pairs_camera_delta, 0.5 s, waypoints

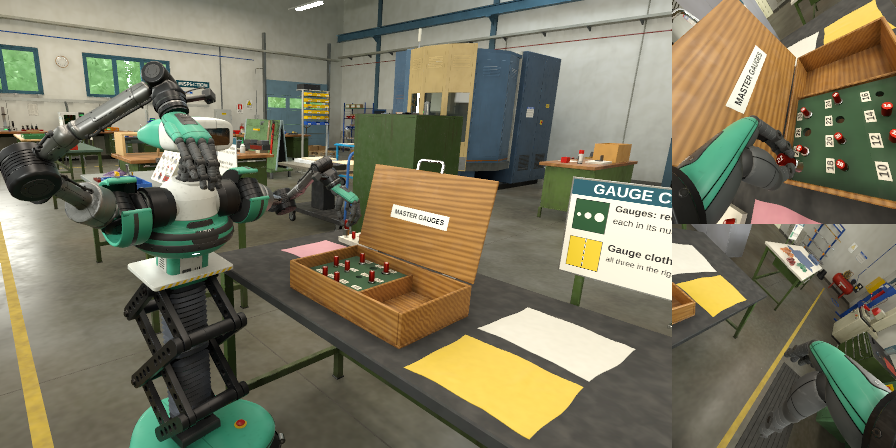R -279 -90 859, -3 97 25, 75 18 -64, 96, tips 15 -12 123, 21 106 124, 4 106 125, -13 107 122, -28 104 102. L 39 -5 1499, -3 97 25, -95 -10 30, 8, tips 15 -33 124, 24 -53 125, 6 -59 126, -10 -43 56, -22 -42 51. Base. Camera 573, 3 -97 -25

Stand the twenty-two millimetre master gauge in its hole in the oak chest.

R: position x=+0 y=+0 z=+0 | L: position x=+33 y=+56 z=-99 rotation rx=+0.0 ry=-0.8 rz=-0.2 grip=-8 thumb thumb_x=+1 thumb_y=-16 thumb_z=-6 index index_x=-2 index_y=+6 index_z=-3 middle middle_x=+0 middle_y=+11 middle_z=-5 ring ring_x=+0 ring_y=+0 ring_z=+0 little little_x=+0 little_y=+0 little_z=+0 | base forward=+0 left=+0 turn_left=+0.0
